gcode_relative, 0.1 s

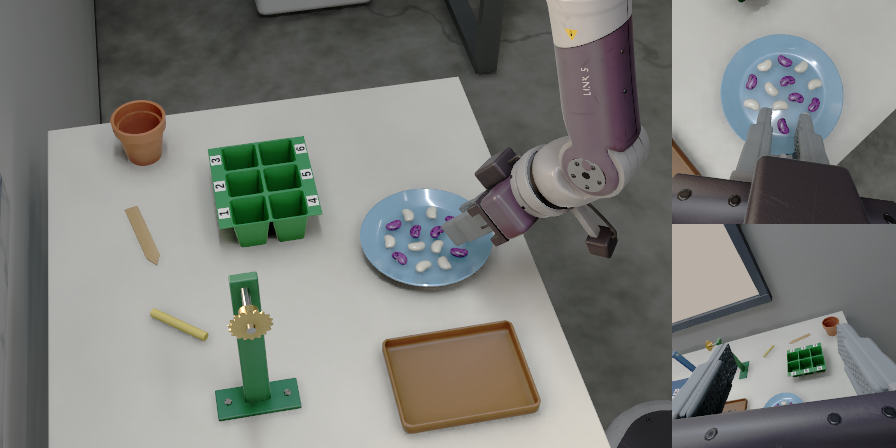R 448 13 412, 61 74 -29, 73 -67 -16, 94. L 375 192 67, 60 -4 -80, -7 -100 0, 24. Camera 17 929 926, 40 -56 -73, -82 -57 -2

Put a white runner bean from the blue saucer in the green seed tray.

T2 G91 G1 X6.0 Y0.7 Z-5.7 A0.0 B0.0 C-1.0 S23.8
